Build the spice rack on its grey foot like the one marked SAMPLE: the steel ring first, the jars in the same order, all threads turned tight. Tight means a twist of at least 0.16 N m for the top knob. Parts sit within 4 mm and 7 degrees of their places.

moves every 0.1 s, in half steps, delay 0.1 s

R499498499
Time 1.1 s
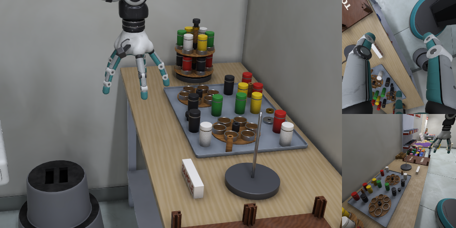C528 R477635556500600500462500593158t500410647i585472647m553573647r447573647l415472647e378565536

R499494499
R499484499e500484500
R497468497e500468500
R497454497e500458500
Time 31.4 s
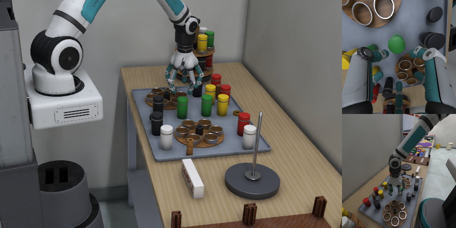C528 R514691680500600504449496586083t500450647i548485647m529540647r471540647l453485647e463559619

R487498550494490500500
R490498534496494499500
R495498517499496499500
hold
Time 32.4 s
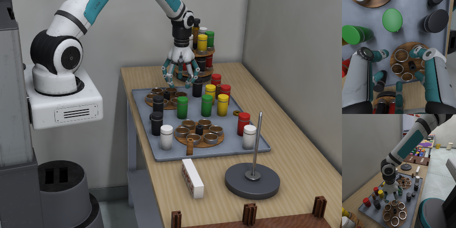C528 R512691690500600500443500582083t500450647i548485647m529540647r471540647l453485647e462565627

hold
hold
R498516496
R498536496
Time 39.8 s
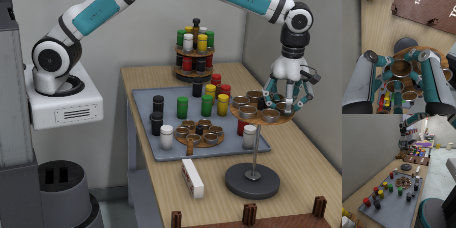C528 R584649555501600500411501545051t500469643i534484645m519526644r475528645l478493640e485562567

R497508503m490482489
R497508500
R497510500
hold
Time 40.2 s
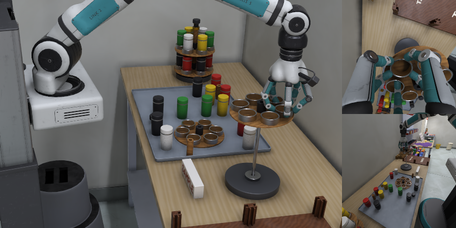C528 R584651556502600500410502544051t500469643i534484645m519526644r475528645l478493640e484561567

R497500500
Rr522487490
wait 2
R499508499
R499522499i480519489
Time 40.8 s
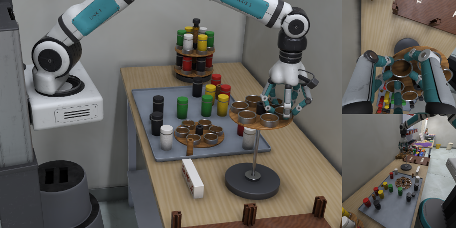C528 R584652556502600500410502544051t500469643i534484645m519526643r475528645l478493640e485562567

R497538500
R497548500m489481489
R497556500
R497560500t500504498
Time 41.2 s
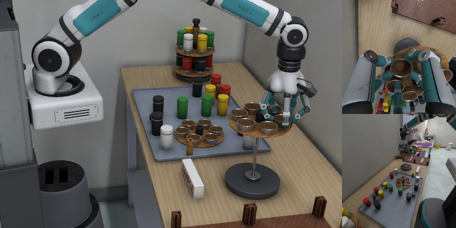C528 R584660556502600500410502544051t500469643i534484645m519526643r475528645l478493640e486564567

R497562500
R497560500
R497560500
R497560500
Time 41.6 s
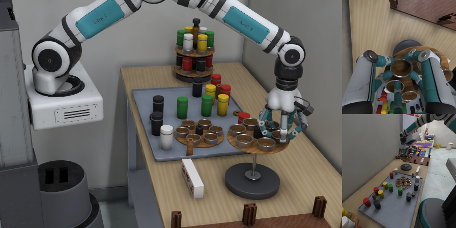C528 R584674556502600500410502544051t500468642i534484645m519526643r475528645l478493640e490568566

R497560500
R497560500
R497560500
R497562500
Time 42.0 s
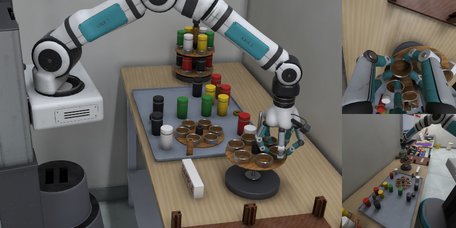C528 R584687556502600500410502544051t500468642i534484645m519526643r475528645l478493640e494574566

R497556500t500504499l502499499
R497550500
R497538500
R497528500499500499500i479514490m490483490r517485491l502500499
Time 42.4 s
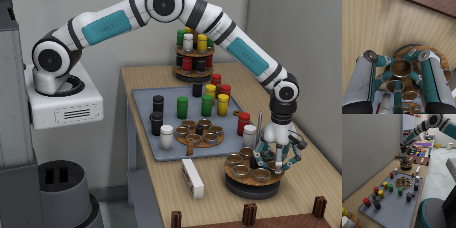C528 R584700556502600500410502544051t500468643i534484645m518526643r475528645l478492640e498580565

R497514500t500502499i491506497m496492496r508494497l501500500
Rt500500499i500501500m500500501r501500500l500501500
Rt500499500i501500500m501501500r500501500l499500500
Rr500501500
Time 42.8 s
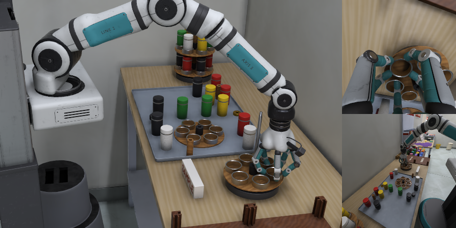C528 R584704555502600499410503544053t500467643i535483645m519527644r474528645l477492641e499582565

Rt500499500i500501500m500500499r500501500l499499500
Rt500498500i501501500m501501500r500502500l498499500
Rt500493501i506500500m505506501r498506500l492497502
Rt500490502i510501501m508510502r498510501l485495504
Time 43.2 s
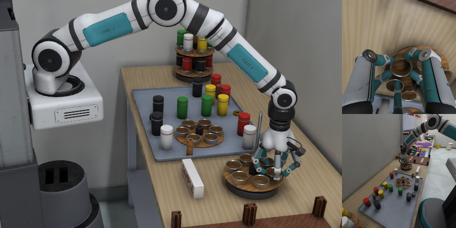C528 R584704555502600499410502544057t500465643i537483645m520528644r473530645l475492641e499582565

Rt500490502i509501501m509513502r498508501l484495504
Rt500493502i504502501m508512502r500504501l487496504
Rt500496502l492498503
Rm500500501r501500501l495499502
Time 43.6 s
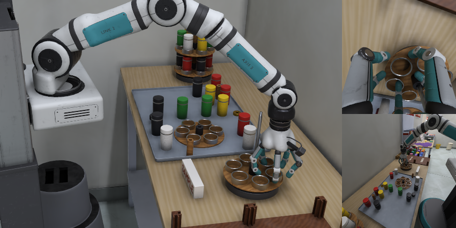C528 R584704556502600499410502544079t500455645i545484646m530540646r471538646l459486645e499582565

Rt500499501m497497501
Rm497497500
Rm498498500
hold
Rt500501500r501499500l501500500
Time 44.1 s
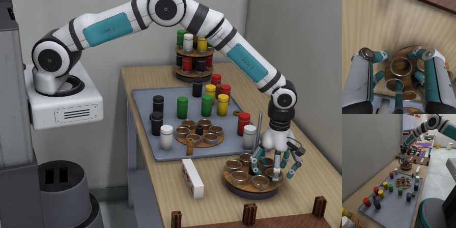C528 R583704555502600499410502544079t500453647i545485646m529539647r472538647l456486647e499582565

R499484501t500504500i497502501m497497500r503497500l505501500
R499462501t500508500i494503501m495494500r505494500l508502500
R497434500t500510500i491504500m494492500r506492500l510503500
R499410499t500511500i489504500m493491500r507491500l511504500
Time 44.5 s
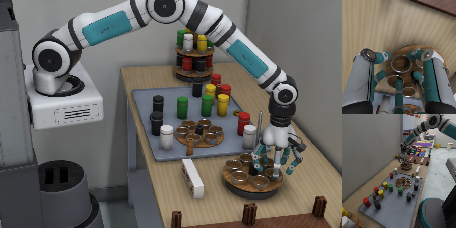C528 R584699556502600499410502544069t500458647i542487647m525535647r475534647l461487647e498581566

R499396499t500511500i488504500m493490500r507490500l511504500
R499392499t500511500i488503500m493490500r507490500l512504500
R497392500t500505500i489503500m493491500r503495500l506502500
R499390501t500505500i494502500m497495500r504495500l505502500
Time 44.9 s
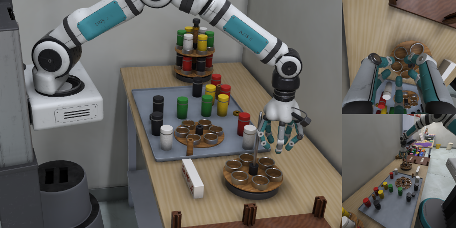C528 R584678555503600499410503544042t500472647i529491647m518524647r483523647l473491647e492571566

R499390501t500502500i497501499m498498499r502497499l503501499
R499392499t500508497i491503495m494492495r507490495l511504495
R492394503t500502500i499500500m499499500r501499500l501500500
R483396509t500504498i494502498m496495498r504495498l506502498
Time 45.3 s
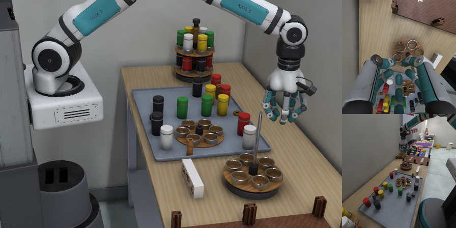C528 R583655555503600499410503544028t500477646i521493645m513518645r487517645l480494645e486563567

R457424526501506501500t500497501i503499502m502503502r498504502l495498502
R430460542501514501500t500498501r498502501l497499501
R413492551500518503500t500498501
R408508554500518503500m501501501
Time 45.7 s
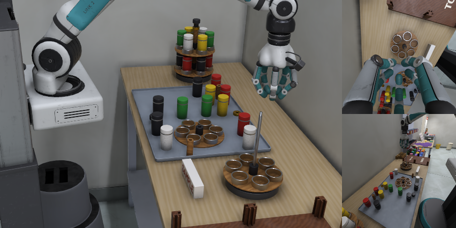C528 R573642562502600499413502550031t500476646i522493646m513519646r487518646l478493646e476553570

R408518554501518501500
R409520553501518501500
R409520553501518501500
R409518553501516501500
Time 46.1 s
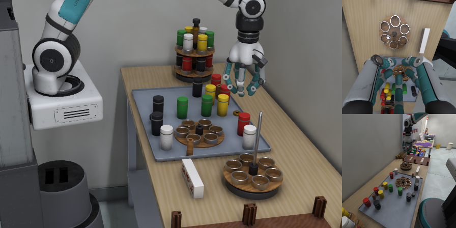C528 R554646574501600499421501561032t500476646i523493646m514520647r486519646l478493646e461544574

R409522553501516501500
R412530553500518503500
R419544548500520503500
R426558543501520501500
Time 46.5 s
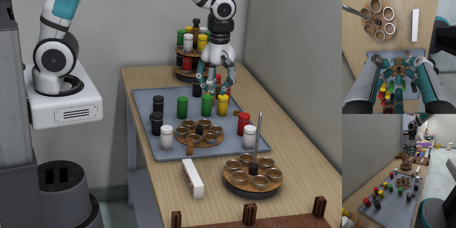C528 R535652586501600499429501571032t500476646i523493646m514519647r486519646l478493646e448539577

R435572536501516501500
R446582530
R463592520
R475596513
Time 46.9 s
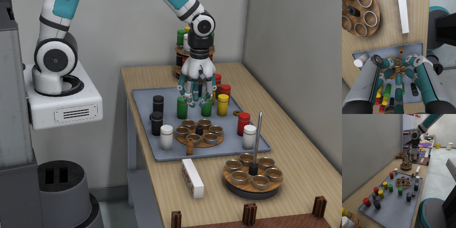C528 R523668594500600500436500577032t500476646i523493646m514519647r486519646l478493646e447538579

R488590505
R493578502
R499558499
R499540499
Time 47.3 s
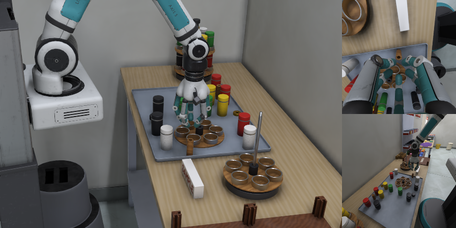C528 R521687595499600500436500577032t500476646i523493646m514519647r486519646l478493646e458543582

R499522499
R499508499
hold
hold
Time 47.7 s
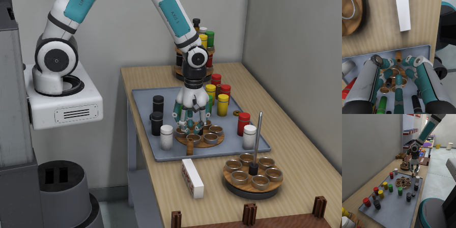C528 R521691595500600500436500577032t500476646i523493646m514519647r486519646l478493646e463545583

hold
hold
R500498497
R501498496
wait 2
R499518499
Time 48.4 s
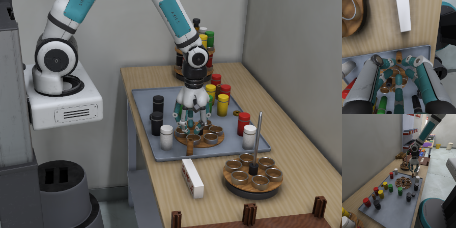C528 R521691595500600500436500577032t500476646i523493646m514519647r486519646l478493646e463545583

R499538499
R499554499
R496556499t500501500i499500500m499498500r501499500l501500500
R496546499t500504500i496501500m497496500r503497500l504501500
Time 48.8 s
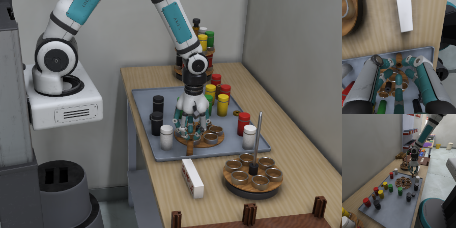C528 R521698595500600500436500577032t500476646i523493646m514519647r486519646l477493646e469549584

R499532499t500504500m497496500
R499516499t500504500i496502500m497496500r503496500l504502500
Rt500501500i499500500m499499499r500499500l501500500
Rt500503499i495502498m496495497r503496498l505502498
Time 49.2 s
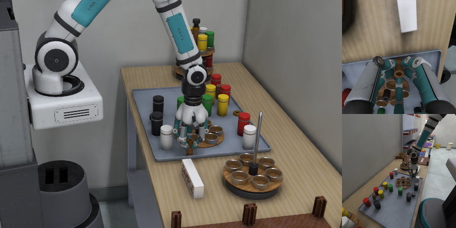C528 R521706595500600500436500577024t500480646i519494646m511516647r488516646l481494646e474553585

Rt500501500i499500500m499498500r501499500l501500500
Rt500504500i496501500m498497500r503497500l504501500
Rt500499500i501500500m501501500r500501500l499500500
Rt500503498i494502497m497496497r503496497l506502497
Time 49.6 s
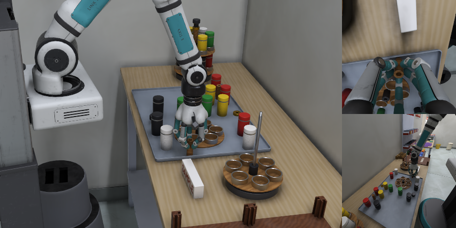C528 R521706595500600500436500577019t500481646i518494646m510514647r490514646l482494647e474553585

Rt500507495i489504493m493491493r506491493l511504493
Rt500510495i486505492m491488492r508489493l514505492
hold
Rt500508496i488504493m493489493r507490494
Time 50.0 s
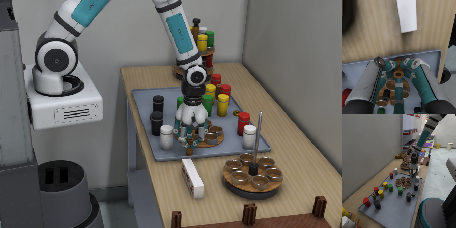C528 R521706595500600500436500577016t500483645i516495645m509513645r491513645l484495645e474553585

hold
hold
R500478497
R503454494
R512428487
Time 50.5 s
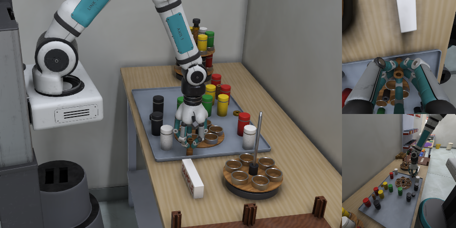C528 R521704595500600500436500577016t500483645i516495645m509512645r491513645l484495645e473552585

R526414477500502500500
R544412467500506500500
R554418458500508500500
R560422454500508500500
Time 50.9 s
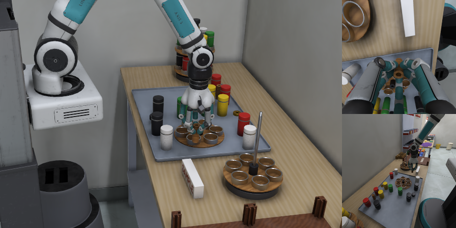C528 R526688591500600500437500578016t500483645i516495645m509512645r491513645l484495645e463545581

R560422452500508500500
R560422452500508500500r506491494l513504493
R560422452500508500500
R561424453500508500500
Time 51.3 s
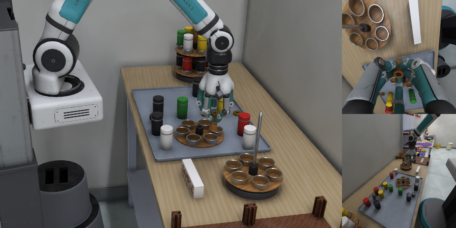C528 R539671581500600500442500582016t500483645i516495645m509512645r491513645l484495645e461544576

R561424453500508500500
R559424453500508500500
R559422453500506500500
R559422453499506499500
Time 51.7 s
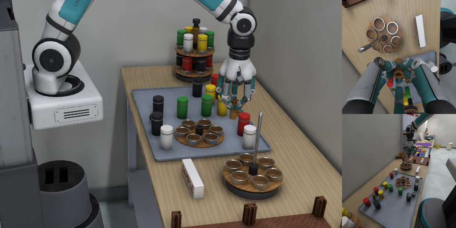C528 R552655571500600501447499585016t500483645i516495645m509512645r491513645l484495645e462544573

R557428455499508499500
R550442459500508500500
R542460465500506500500
R529490477
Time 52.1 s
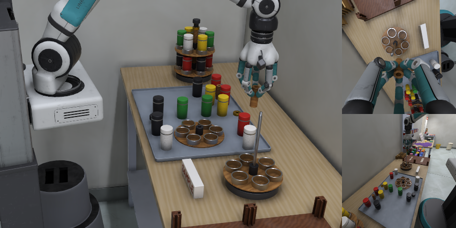C528 R564640561500600501452500587016t500483645i516495645m509512645r491513645l484495645e467547570

R512516489i487503493m492489493r505491495
R501518499
hold
hold
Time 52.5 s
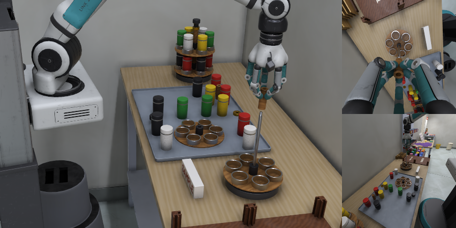C528 R569641558500600500453500588016t500483645i516495645m509512645r491513645l484495645e471550569

hold
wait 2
R496498502
hold
hold
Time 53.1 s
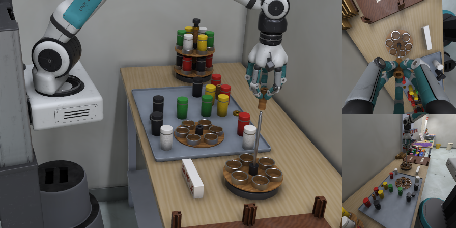C528 R568641558500600500453500588016t500483645i516495645m509512645r491513645l484495646e471550569

hold
R499502499
R499506499
R496508499
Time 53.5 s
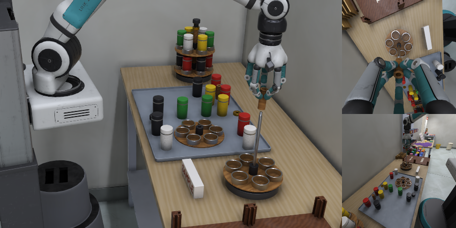C528 R568642558500600500453500588016t500483645i516495645m509512645r491513645l484495646e471550569

R497510500499500499500
R499510499
R499510499499500499500
R497510500i488503493m493489492l513505492
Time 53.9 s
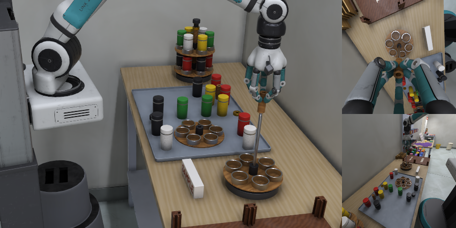C528 R568644558501600500453501588016t500483645i516495645m509512645r491513645l484495646e471550569

R497510500
R497510500
R499506499
hold
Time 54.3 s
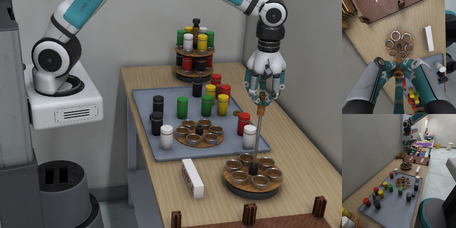C528 R568647558501600499453501588016t500483645i516495645m509512645r491513645l484495645e472550569

hold
hold
R497504500497500494500t500507496i489503494m494490493r504493496l512504493
R496508502494500489500t500506497i491503495m495491494r503494497l511504494
R494512500493500483500m495492495r503495498l510504495
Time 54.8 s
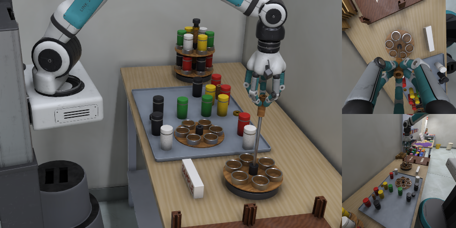C528 R568647558502600498453502588016t500483645i516495645m509512645r491513645l484495645e471550569

R494518500490500478500t500505498i492502496r502495498l509503495
R494524500487500472500m496493496
R496528502484500470500i493502497r502496498
R494530500484502467500
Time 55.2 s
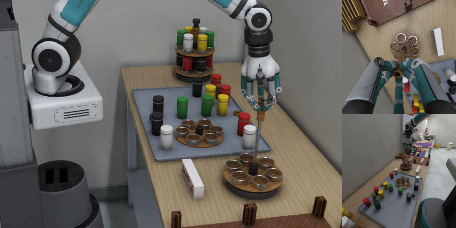C528 R568651558517598491454516587017t500482646i516495645m509512645r490513646l483495646e465546571

R496530499484500467500m497494497
R496528499486500468500r502497498
R497528500487500470500i494502497
R499530499489500474500l510501495
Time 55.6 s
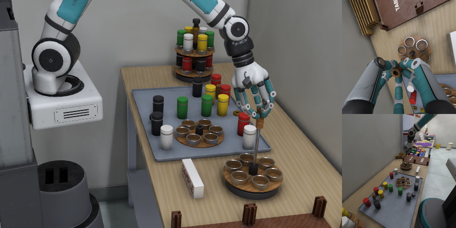C528 R568657558538590480460536585018t500481647i516495645m509513645r490513646l482495646e460543573

R499534499492500482500i494501497m495493496
R500536497494500486500
R500550497497500489500
R500570497498500493500t500507496i495502498r503498499l511502494
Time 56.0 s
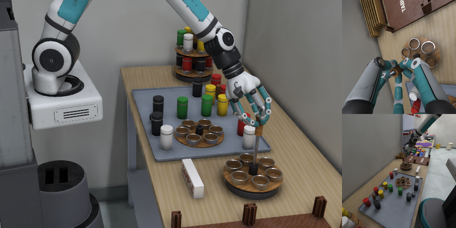C528 R567664559551582475466546582020t500481647i515494645m511515646r490512645l482494647e461544574

R501580499
R501576499
R501562499
R501552496
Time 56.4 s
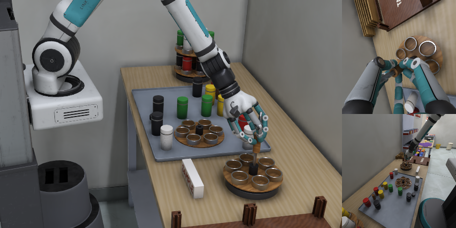C528 R567680559552581475467547582020t500480647i515493645m511514646r490512646l481494647e471549574

R503538497i496504498m494493496r502499499l512502494
R503526497
R501514499t500504498i498502499m497497498r501499499l506501497
Rt500499500i500499500m501500500r500499500l500501500
